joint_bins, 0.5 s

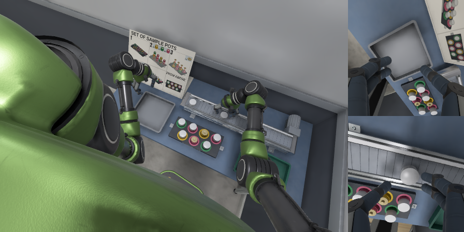R joints -19 27 64 40 -94 86, 571 23 113, 0 0 -100, 42 -91 0, 55, tips 0 -36 145, 12 36 147, -12 36 146. L joints 41 1 115 36 -96 125, 426 431 202, -1 0 -100, 91 -42 0, 53, tips 0 35 145, 12 -34 147, -12 -35 146. Torso joints 824. Base. Camera 86 35 928, 35 23 -91, 55 -84 0

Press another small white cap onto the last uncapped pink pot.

129 129 127 128 128 127 111 128 128 128 128 128 128 128 128 128 128 128 128 128 128 128 108 128 128 128 128 128 128 128 128 128 128 128 128 128
